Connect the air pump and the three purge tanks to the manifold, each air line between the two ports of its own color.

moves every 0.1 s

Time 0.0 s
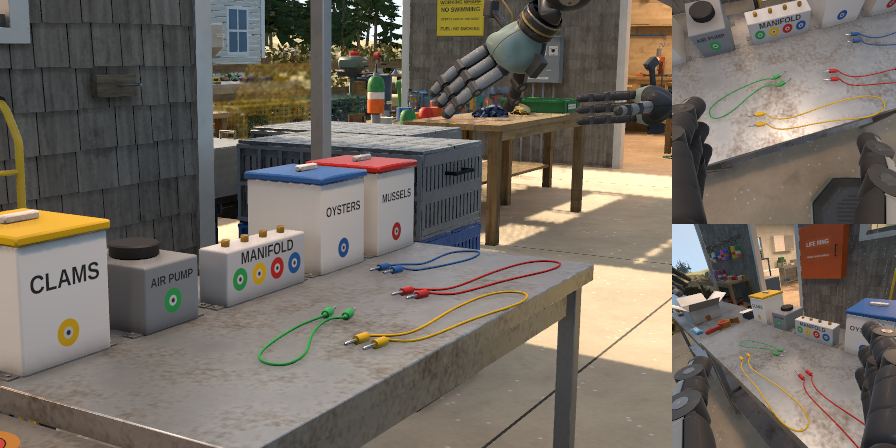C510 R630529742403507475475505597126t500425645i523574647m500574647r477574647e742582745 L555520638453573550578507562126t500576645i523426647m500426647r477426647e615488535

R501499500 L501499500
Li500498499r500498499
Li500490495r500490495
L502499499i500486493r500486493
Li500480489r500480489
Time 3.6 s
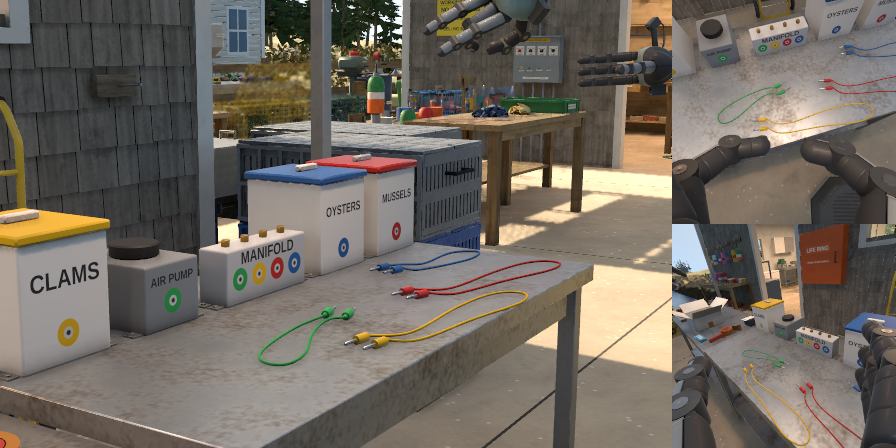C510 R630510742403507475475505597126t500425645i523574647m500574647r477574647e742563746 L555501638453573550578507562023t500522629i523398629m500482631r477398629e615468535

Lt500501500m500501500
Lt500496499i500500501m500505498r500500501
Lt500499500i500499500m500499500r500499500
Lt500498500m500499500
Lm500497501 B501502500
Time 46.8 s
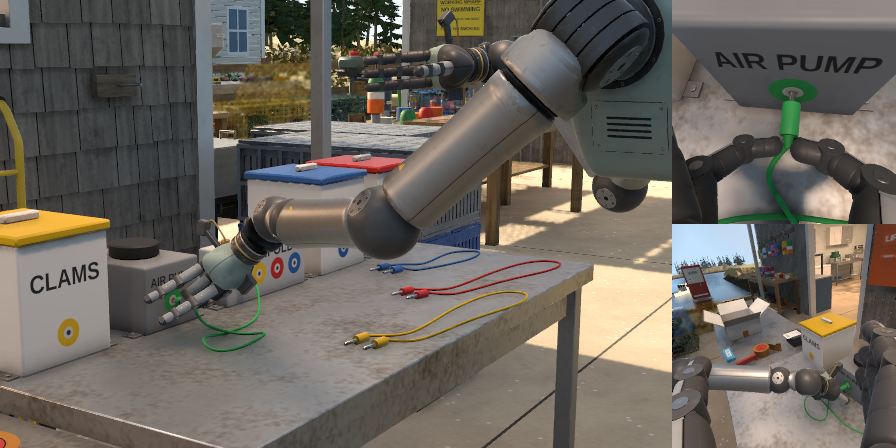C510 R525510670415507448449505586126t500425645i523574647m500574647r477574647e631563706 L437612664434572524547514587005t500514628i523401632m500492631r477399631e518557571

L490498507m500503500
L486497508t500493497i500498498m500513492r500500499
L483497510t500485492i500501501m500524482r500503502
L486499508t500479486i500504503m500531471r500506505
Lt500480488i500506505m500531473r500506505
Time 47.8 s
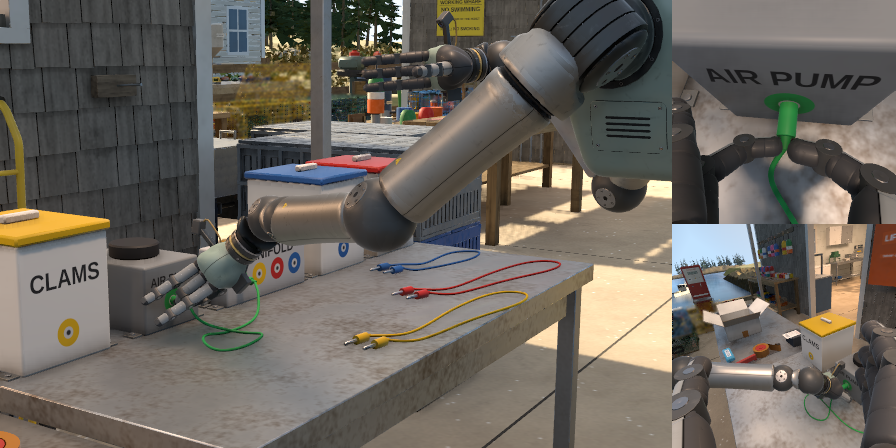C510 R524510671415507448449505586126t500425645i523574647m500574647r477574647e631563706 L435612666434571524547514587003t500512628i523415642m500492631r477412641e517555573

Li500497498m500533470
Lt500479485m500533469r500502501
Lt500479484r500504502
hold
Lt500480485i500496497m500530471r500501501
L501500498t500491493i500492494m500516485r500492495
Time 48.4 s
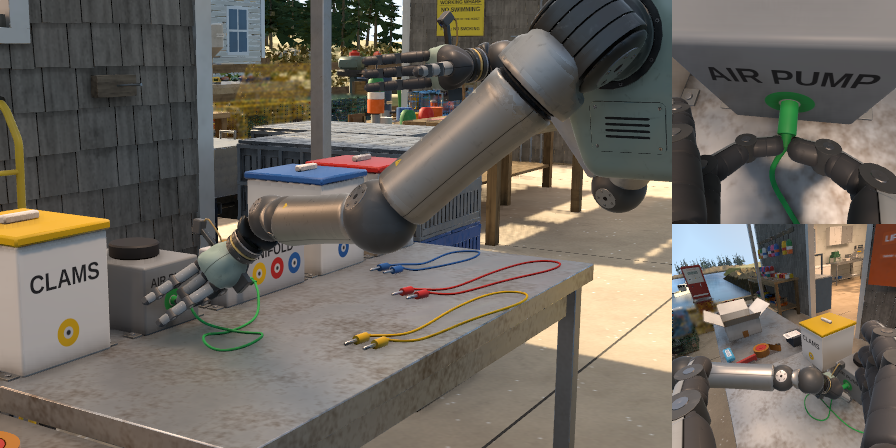C510 R525510670415507448449505586126t500425645i523574647m500574647r477574647e631563706 L435612666434571524547514587002t500512629i523414642m500493632r477415642e517555573

L500500498t500504500i500486489m500497496r500485489
L500499498t500508500i500486490m500489498r500485489
L502497497t500509501m500487499
L504493497t500509501i500493495m500488500r500494495
L505488495t500504501i500496497m500495501
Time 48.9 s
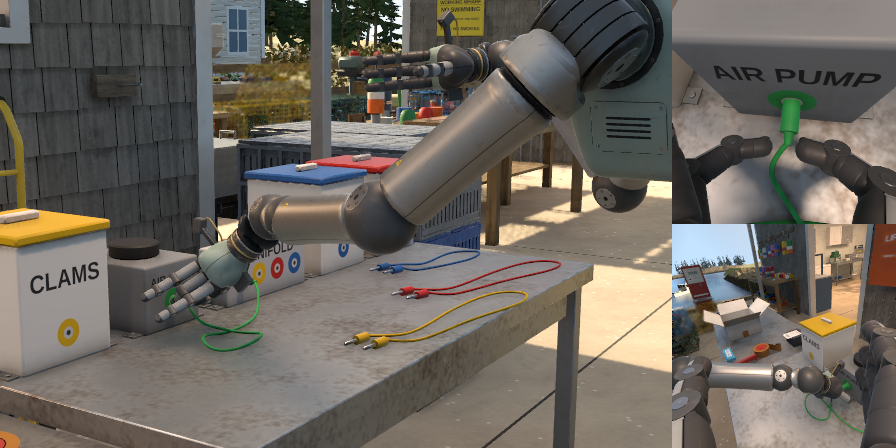C510 R525510670415507448449505586126t500425645i523574647m500574647r477574647e631563706 L436611665434571524547514587020t500520629i523402633m500482630r477398630e517555572

L508482493t500501500i500496496m500500501r500499499
L510477486501501501500r500497497
L510473477502502502500i500497497
L509471467502504503500r500497497e499507458
L507468458503505505500r500497497
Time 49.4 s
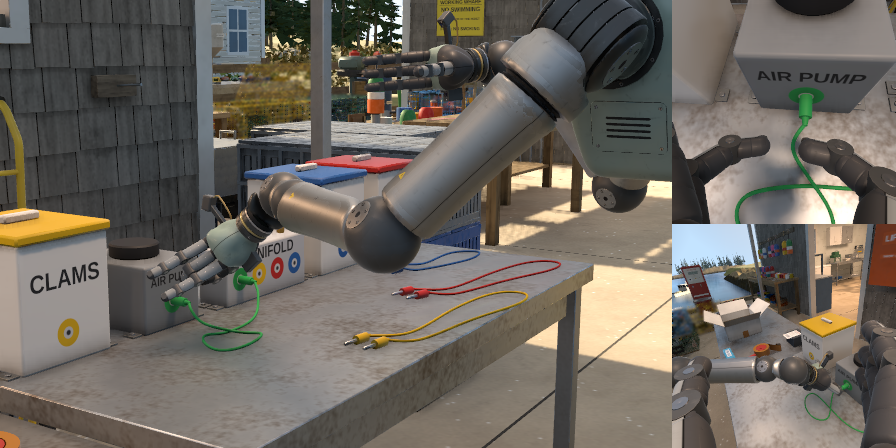C510 R525510670415507448448505586126t500425645i523574647m500574647r477574647e631563706 L440598656433569527549513586022t500521629i523401633m500481631r477399631e517559557

L506467453504506505500
L506467451504507505500
L505467452504507506500e511501449
L506467453504507506500e511497450
L506467453504507505500i500496496e512494452
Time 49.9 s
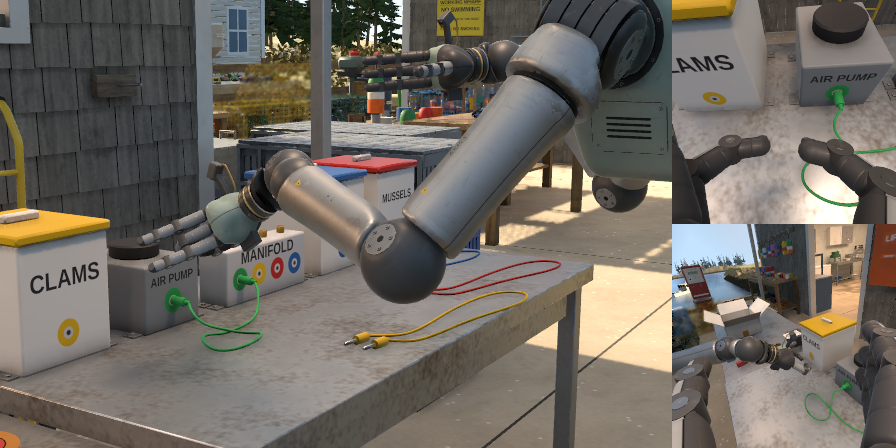C510 R525510670415507448448505586126t500425645i523574647m500574647r477574647e631563706 L443580631430559541558513580022t500521629i523401632m500481631r477400631e522561527

L506468453504506505500e512489452
L506468452505506505500e511482449
L506468453505507505500
L506468453504507505500
L506468453504507505500
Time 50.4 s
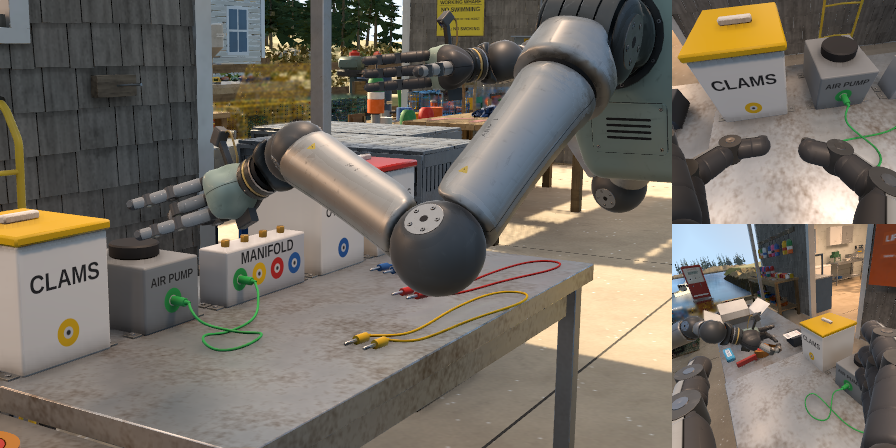C510 R525510670415507448448505586126t500425645i523574647m500574647r477574647e631563706 L446563605431548554566512574022t500521629i523401632m500481631r477400631e530550499

L506469455504507505500
L506470459503506505500
L505475467503505504500
L504482476502503503500
L502489486501502502500
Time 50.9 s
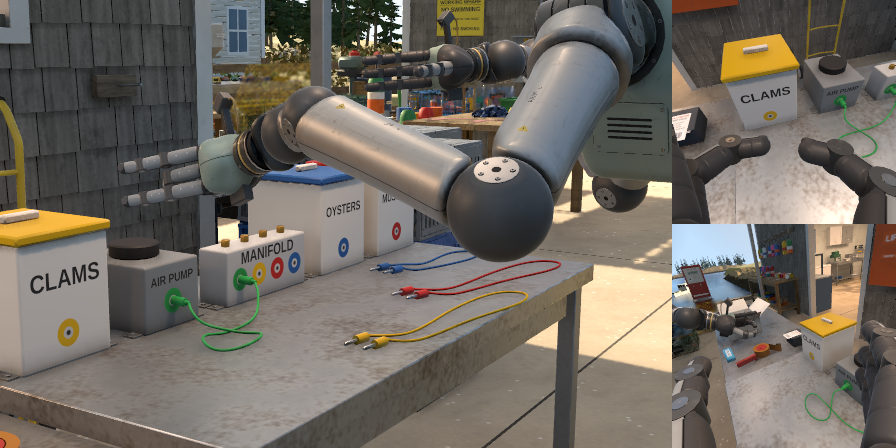C510 R525510670415507448449505586126t500425645i523574647m500574647r477574647e631563706 L449549585433540563572514568022t500521629i523401632m500481631r477400631e542538481

hold
L500499499
hold
hold
Ri500502499r500502499
Ri500510496r500510496 L502498500
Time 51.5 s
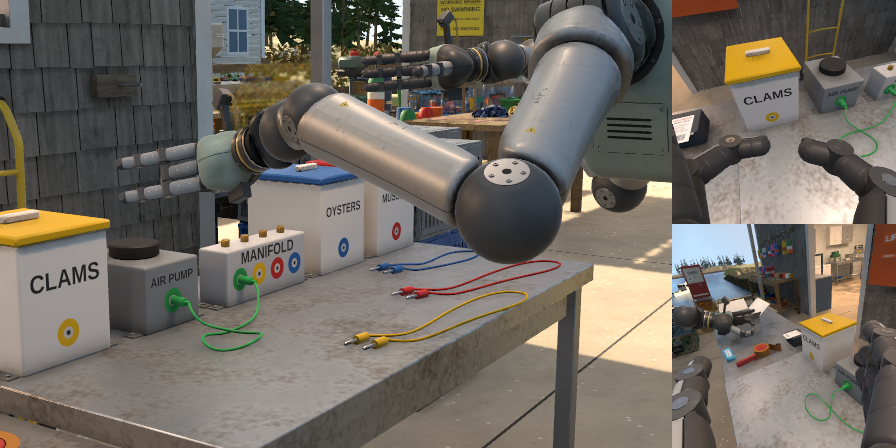C510 R524510670415507448449505586126t500425645i523574646m500574647r477574646e631563706 L449548584434539564573514567022t500521629i523401632m500481631r477400631e544538481

Ri500517491r500517491
Ri500516491r500516491
Ri500521486r500521486
hold
hold
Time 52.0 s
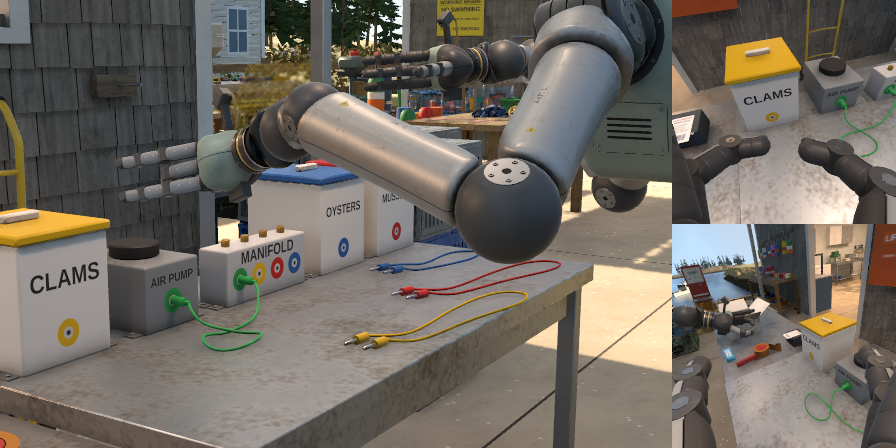C510 R524510670415507448449505586126t500424645i523601631m500574647r477601631e631563706 L449548584434539564573514567022t500521629i523401632m500481631r477400631e544538481

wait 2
R501499499t500504500m500497500
Rt500507500m500493500
Rt500510500m500490500
R501499500t500511500m500489500
Rt500510500m500489500
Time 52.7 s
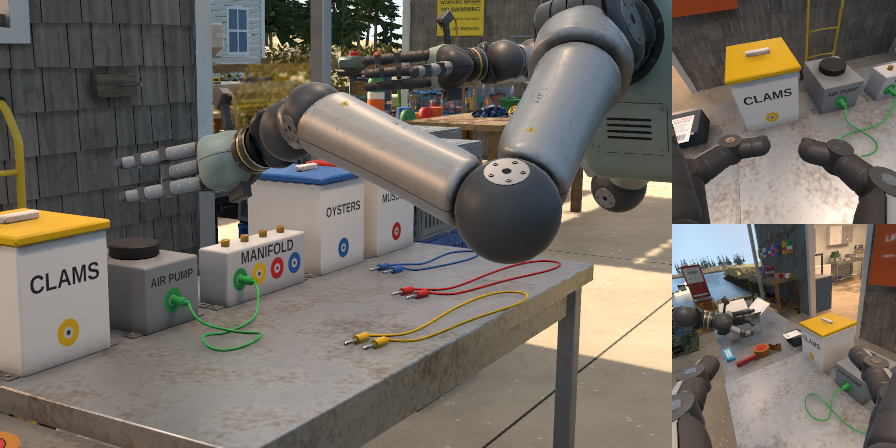C510 R524510669415507448449505586112t500434645i523602630m500564647r477602630e631563706 L449548584434539564573514567022t500521629i523401632m500481631r477400631e544538481

Rt500508500m500489500
Rt500506500m500489500
Rt500506499m500489499
Rt500506499m500489498
R503499500t500507499m500489494
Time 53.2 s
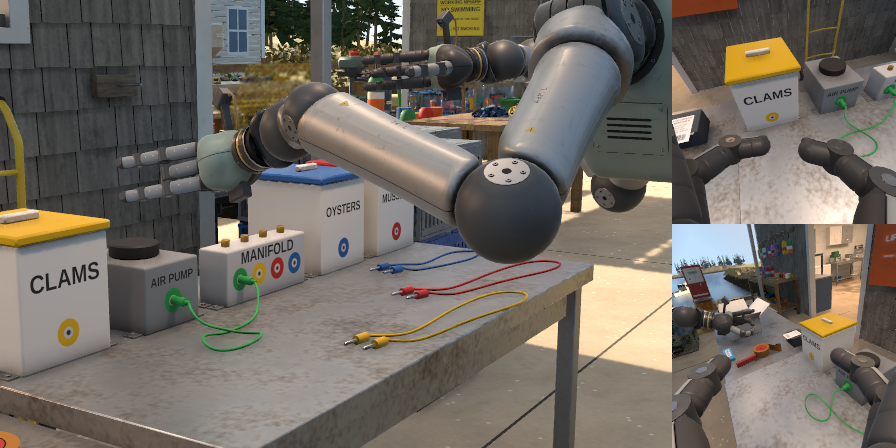C510 R524510669415507448449505586086t500444645i523602630m500547646r477602630e631563706 L449548584434539564573514567022t500521629i523401632m500481631r477400631e544538481

Rt500508500m500489490
Rt500509500m500489487
Rt500509497m500490489
Rt500510494m500490493
Rt500509491m500490497
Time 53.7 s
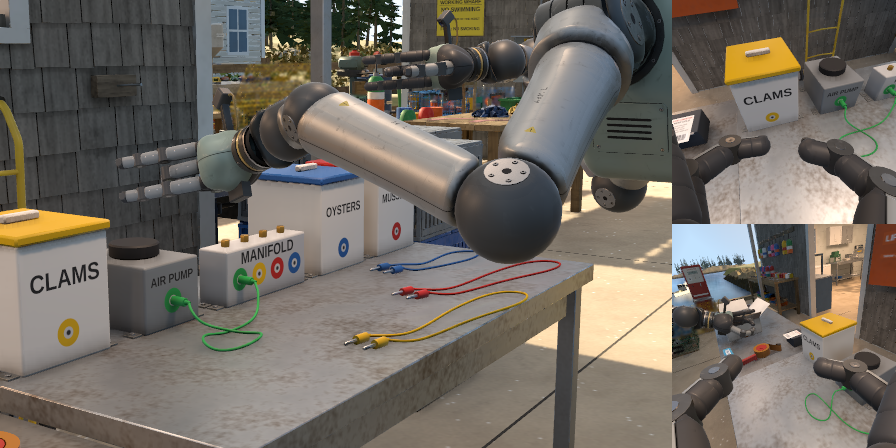C510 R525510669415507448449505586057t500455643i523602630m500530632r477602630e631563706 L449548584434539564573514567022t500521629i523401632m500481631r477400631e544538481

Rt500509488m500490499 B499495506
Rt500510489m500495500 B497483518
Rt500510492m500495500 B495468532
Rt500508496m500496500 B494456544
Rt500507499 B493447553
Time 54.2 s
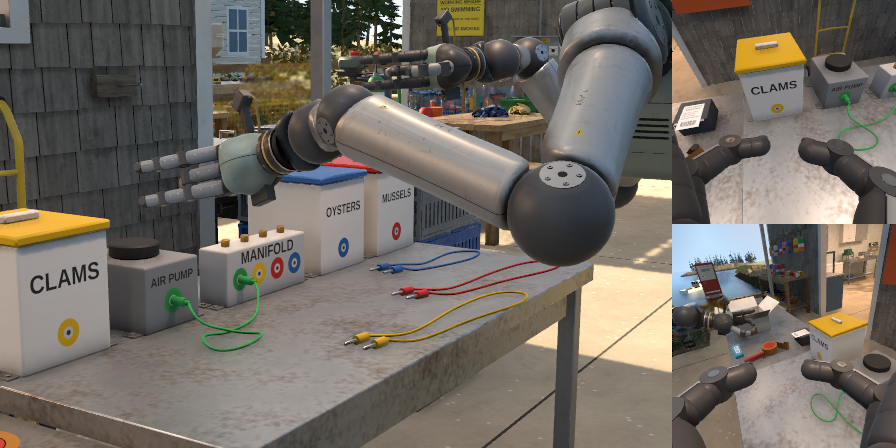C510 R525510669419507441441505581033t500470629i523602630m500520631r477602630e629563715 L458548577428539558567514573022t500521629i523401632m500481631r477400631e561538483

Rt500506500m500498500 B493441559
Rt500507500 B493441559
Rt500505500 B494443557
Rt500504500 L499501498 B494450552
Rt500500499m500498499 B495461541
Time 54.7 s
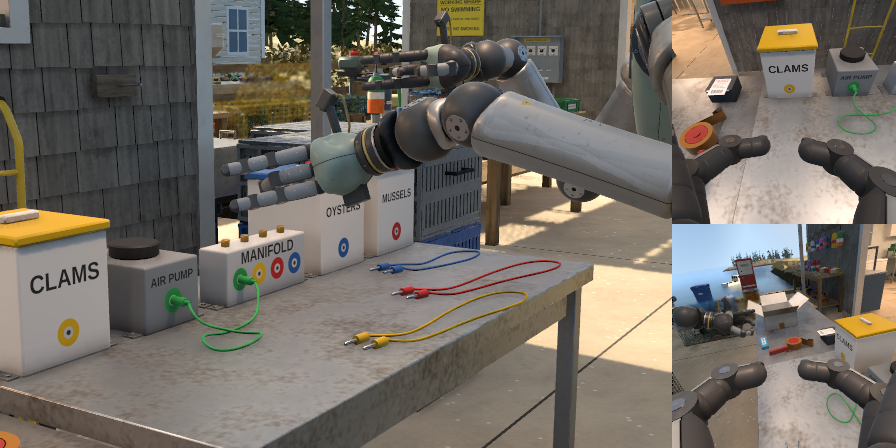C510 R529510673434506425425505566024t500477629i523602630m500519631r477602630e619563739 L483548569418539541550514586022t500521629i523401632m500481631r477400631e603538498

Rt500503498i500499501m500493497r500499501 B496472529
Rt500501500i500501499m500501500r500501499 B498487514
hold
Rt500501501m500504502
Ri500502498r500502498
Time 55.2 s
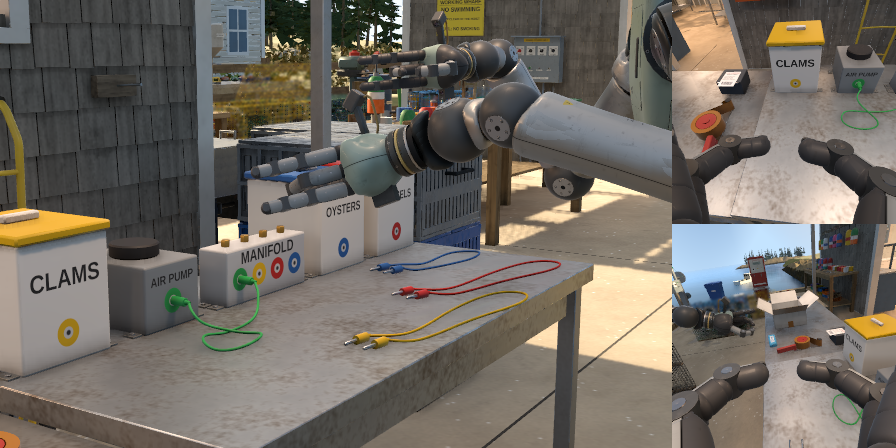C510 R529510673438507422422505562022t500479629i523601631m500518630r477601631e616563744 L488548566416539537545514588022t500521629i523401632m500481631r477400631e613538503

hold
hold
hold
hold
hold
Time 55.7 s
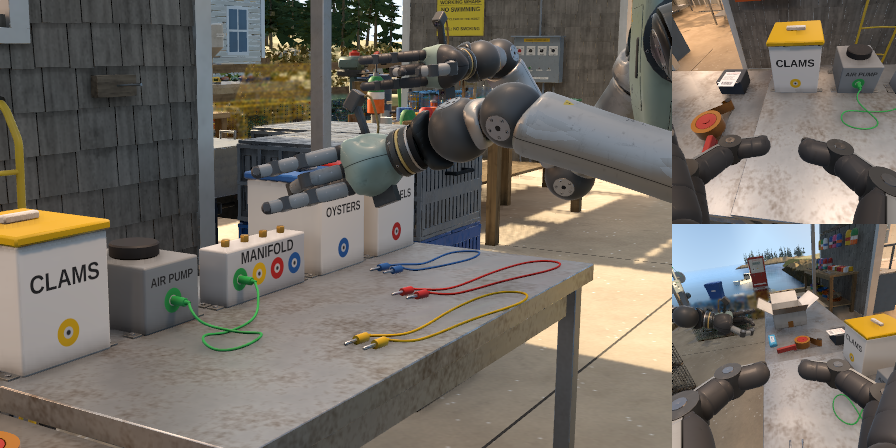C510 R530510673438507422422505562022t500479629i523601631m500519631r477601631e617563744 L489548566416539537545514588022t500521629i523401632m500481631r477400631e614538503

hold
R502504507501500500500
R503511516502501499500
R505520527504502497500
R506528536505502496500
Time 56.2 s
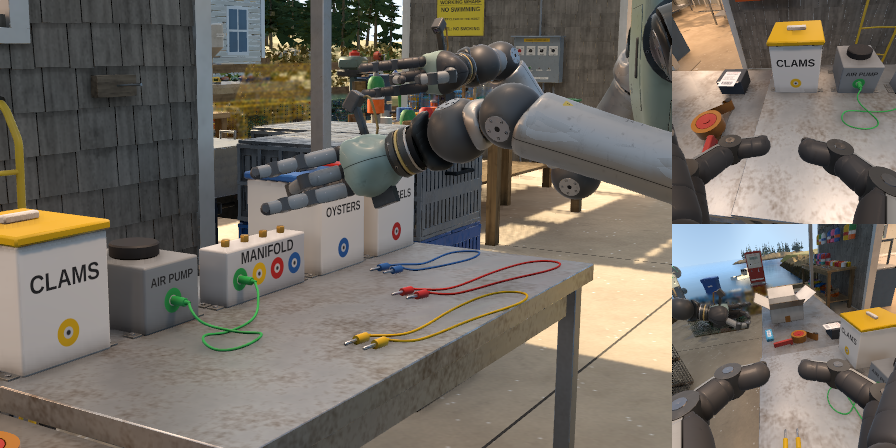C510 R530515679437511423423504564022t500479629i523601631m500519631r477601631e622562747 L489548566416539537545514588022t500521629i523401632m500481631r477400631e614538503

R506533543506502496500
R505535545507502496500e535490520
R505536546508502496500e536484523
R506535545507502496500e531485518
R506536546507503496500
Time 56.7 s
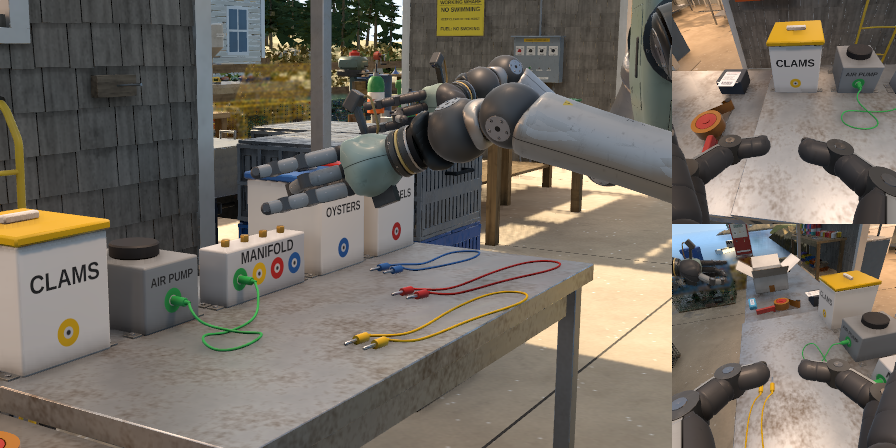C510 R532534704436525428426502567022t500479629i523601631m500519631r477601631e640557757 L489548566416539537545514588022t500521629i523401632m500481631r477400631e614538503

R505535544507503496500
R505535544508503496500
R505536545508503495500
R506536545507503495500e517479516
R506535545507502496500e516476517
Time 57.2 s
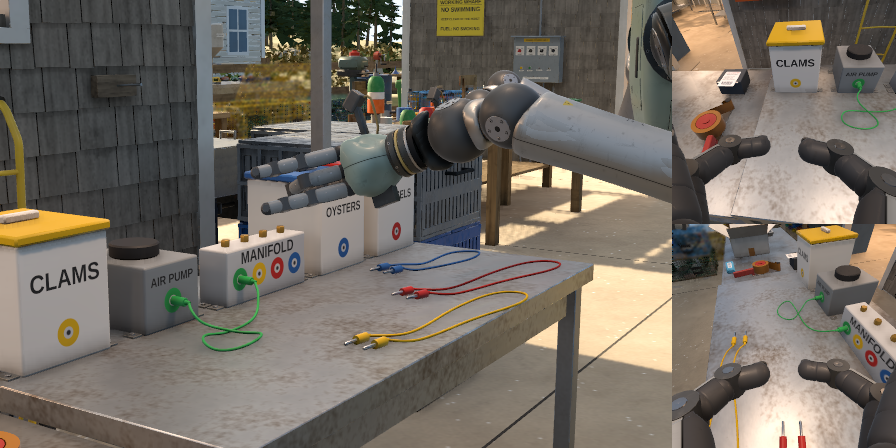C510 R534554728434539435429498571022t500479629i523601631m500519631r477601631e651550763 L489548566416539537545514588022t500521629i523401632m500481631r477400631e613538503

R506536546508503496500e510480513
R505536545508503496500
R505536545507503496500
R505535544507503495500
R505535544508503495500
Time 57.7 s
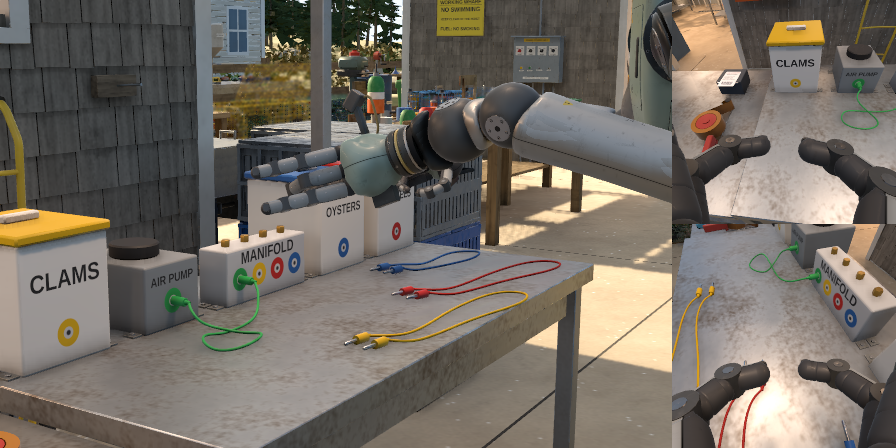C510 R536575753435552445432494573022t500479629i523601631m500519631r477601631e653541769 L489548566416539537545514588022t500521629i523401632m500481631r477400631e613538503

R505535544508503496500
R506535545508503496500
R505535545508503496500
R505535543507503496500
R504535541507503495500
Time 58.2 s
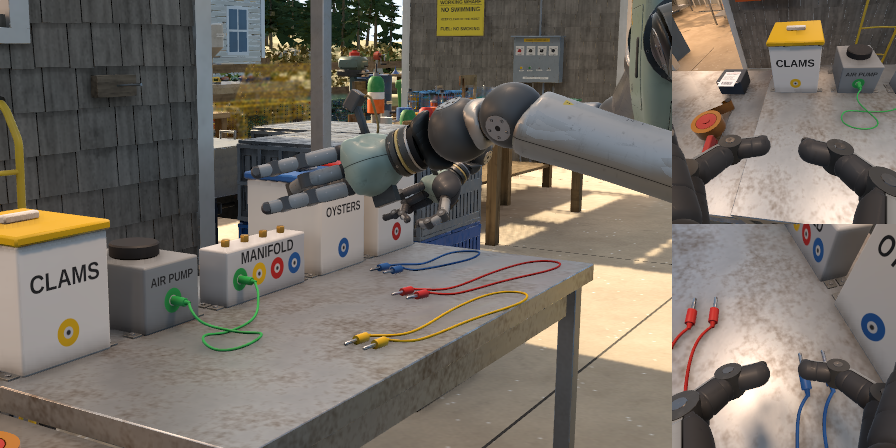C510 R539595778437564456435489575022t500479629i523601631m500519631r477601631e647536772 L489548566416539537545514588022t500521629i523401632m500481631r477400631e613538503

R502530532506502496500
R499526521505501498500
R498519509503501499500
R498510501
R499503498
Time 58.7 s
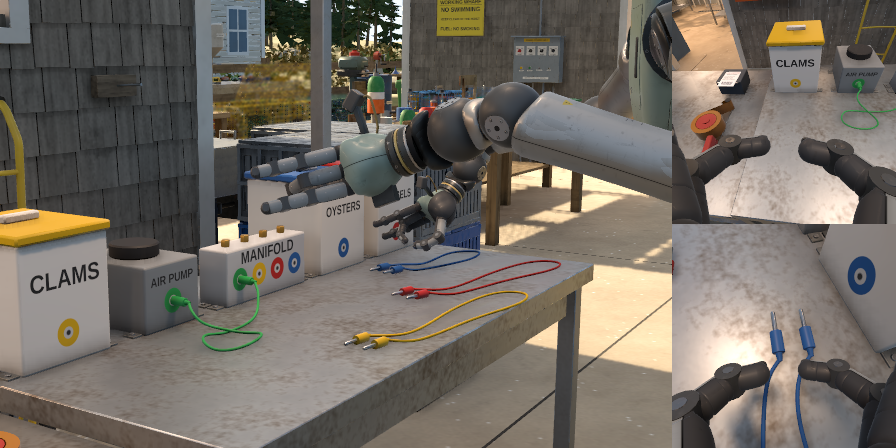C510 R538607788439569461436486576022t500479629i523601631m500519631r477601631e638537772 L489548566416539537545514588022t500521629i523401632m500481631r477400631e614538503

hold
R501499499
hold
R500500499
R497504497501498500500
R493510494502496500500
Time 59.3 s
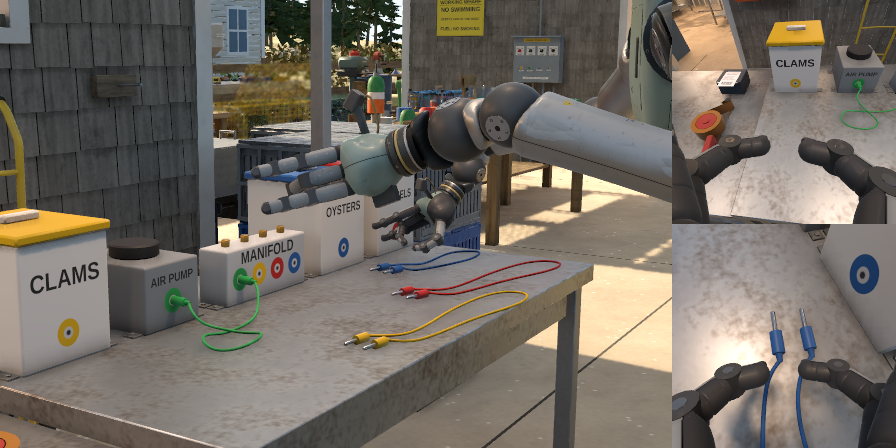C510 R537609788439569461436486575022t500479629i523601631m500519631r477601631e637537771 L489548566416539537545514588022t500521629i523401632m500481631r477400631e614538503

R488515491502495501500
R487518490502494501500
R490514492502496501500
R494508495501498501500
R499503498
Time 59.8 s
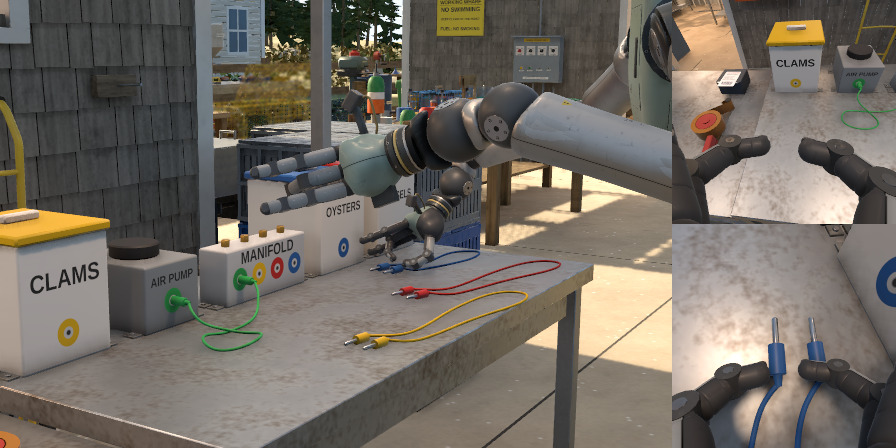C510 R531617784441569458430483569022t500479629i523601631m500519631r477601631e626539768 L489548566416539537545514588022t500521629i523401632m500481631r477400631e614538503

R501500499
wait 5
R501499499
hold
hold
R501500499
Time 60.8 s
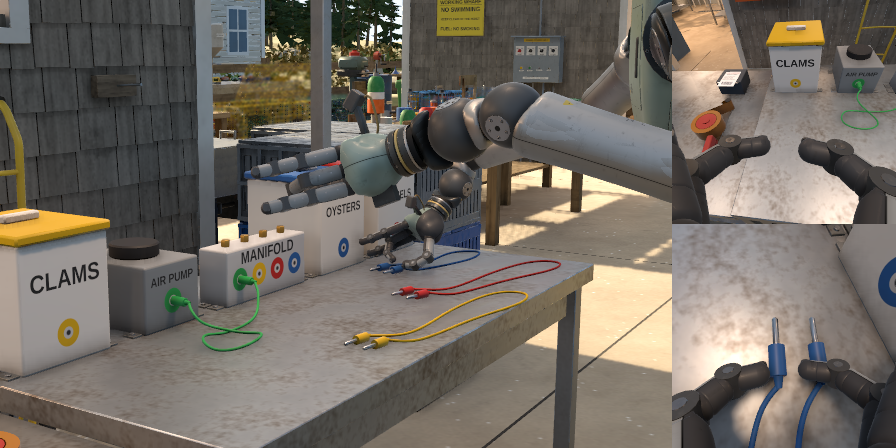C510 R531617783441569458430483569022t500479629i523601631m500519631r477601631e626539768 L489548566416539537545514588022t500521629i523401632m500481631r477400631e614538503

R501502499
R501503499
R501504499
R501504499
R501504499
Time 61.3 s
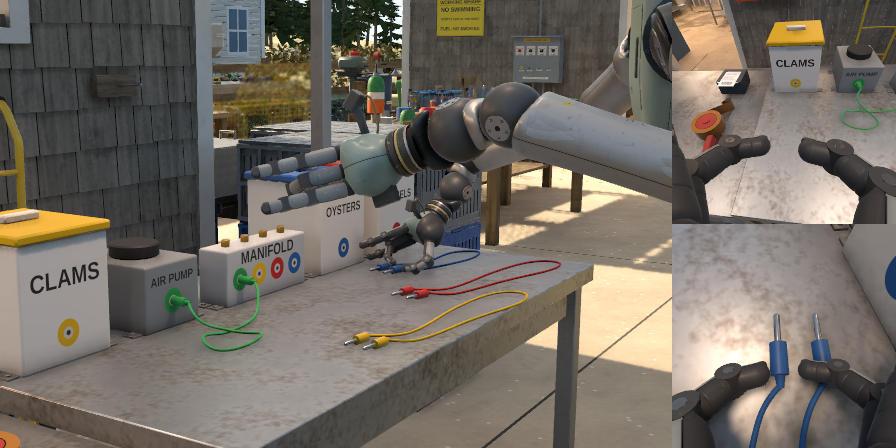C510 R531619783441569458430483569022t500479629i523601631m500519631r477601631e625540768 L489548566416539537545514588022t500521629i523401632m500481631r477400631e614538503

R501504500
R501499499
hold
hold
hold
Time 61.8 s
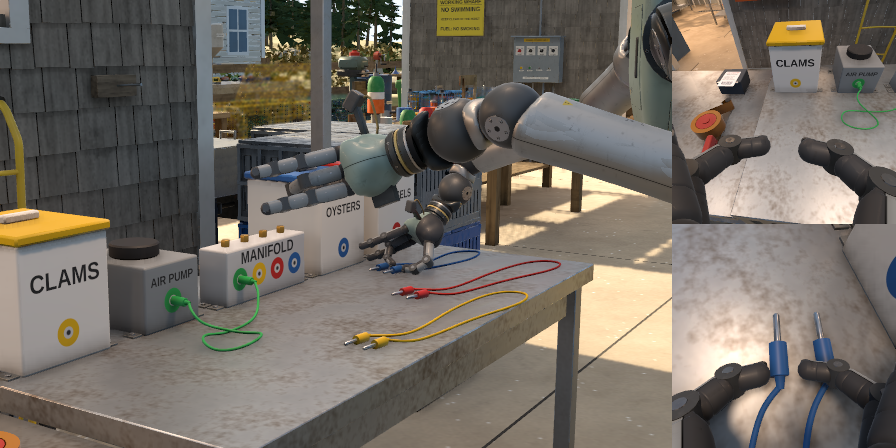C510 R531619783441569458430483569021t500480629i523601631m500519631r477601631e625540767 L489548566416539537545514588022t500521629i523401632m500481631r477400631e614538503

hold
hold
hold
R501500500
hold
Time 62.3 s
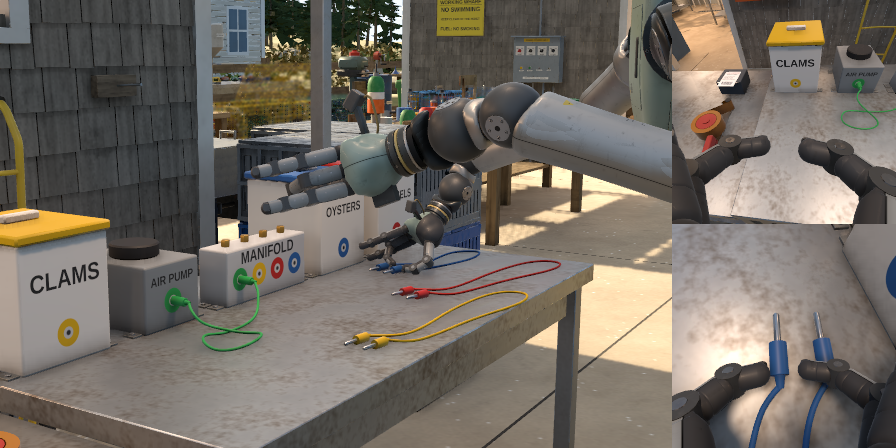C510 R531620783441569458430483569022t500480629i523601631m500519631r477601631e624540767 L489548566416539537545514588022t500521629i523401632m500481631r477400631e614538503

hold
R502499498t500502500i500502498m500498500r500502498
R502500498t500505500m500495500
hold
R501501499t500504500i500502498m500495500r500502498
